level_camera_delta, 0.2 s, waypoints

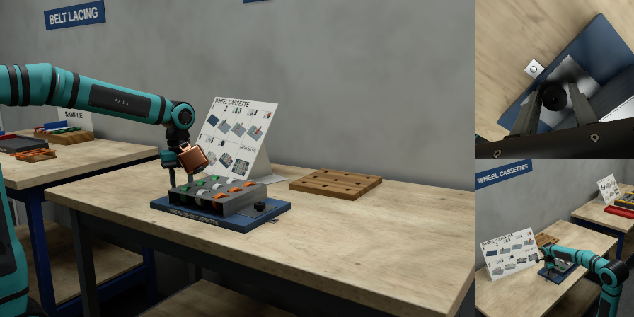R -185 384 1270, 0 100 0, 95 0 30, 39. Camera 420, -1 23 97, 100 4 0

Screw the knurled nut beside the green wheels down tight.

R500500500500499500505
